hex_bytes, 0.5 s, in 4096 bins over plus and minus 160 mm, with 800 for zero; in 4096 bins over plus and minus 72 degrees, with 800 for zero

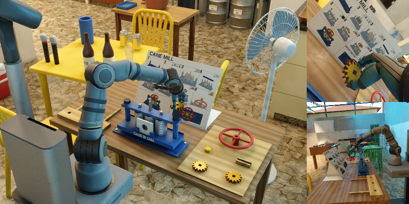R 107 844 1352, 0 100 0, 48 0 87, 45, tips 13 10 105, 18 67 105, 4 67 105. Base. Camera 985, 0 52 85, 100 0 0

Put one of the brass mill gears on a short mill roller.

C2F59A65680D8057B1A03800800800800800800800800800800800800
